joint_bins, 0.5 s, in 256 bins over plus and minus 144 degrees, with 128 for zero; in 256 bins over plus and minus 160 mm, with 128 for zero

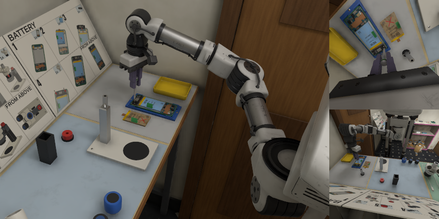R joints 61 102 -79 74 -81 104 -155, 785 -230 964, 0 0 -100, 16 99 0, 14. Torso joints 531. Base. Camera 281 561 1577, 34 -72 -61, -86 -50 10

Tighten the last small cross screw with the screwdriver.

128 129 126 128 130 127 173 0 128 128 128 128
